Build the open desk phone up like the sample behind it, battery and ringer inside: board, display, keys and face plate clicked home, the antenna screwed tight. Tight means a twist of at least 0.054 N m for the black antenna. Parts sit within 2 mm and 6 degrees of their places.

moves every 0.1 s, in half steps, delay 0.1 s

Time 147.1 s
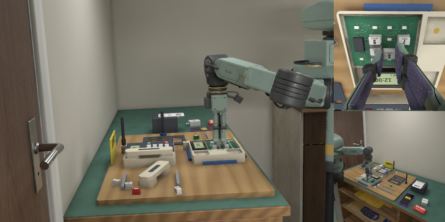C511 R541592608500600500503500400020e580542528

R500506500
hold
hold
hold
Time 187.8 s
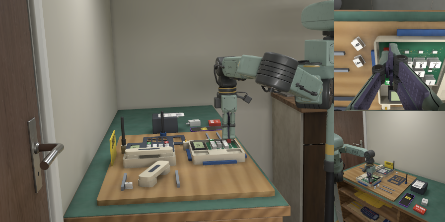C511 R551594623500600500502500400000e572531535

hold
hold
R500502500
R500492500500496500500
R501484503500476500500
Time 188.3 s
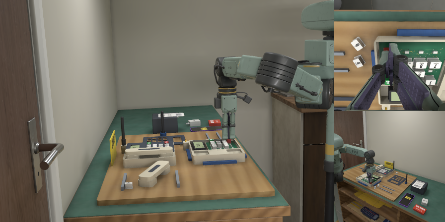C511 R551594623500600500502500400000e572531535

R502478505500454500524
R502478514500430500500e492482512
R501482521500412500500e483488516
R502488528501404498500e475496519
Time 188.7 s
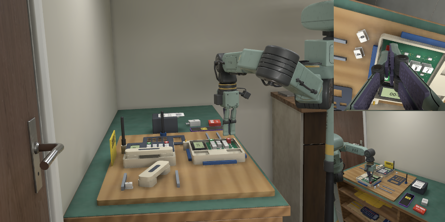C511 R551590624499600500533500406003e572527537

R504492529501404498500e472502522
R504496529500402500500e474496523
R502500528500402500500e472502522
R502502528500402500500e474500523
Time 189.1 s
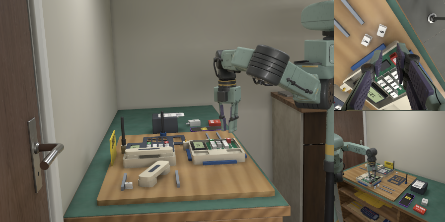C511 R552588630500600500586500450024e567526541

R504506529500402500500e473502525
R505510527500406500500e475502524
R503514526500412500500e474508521
R501514516500430500500e484502515
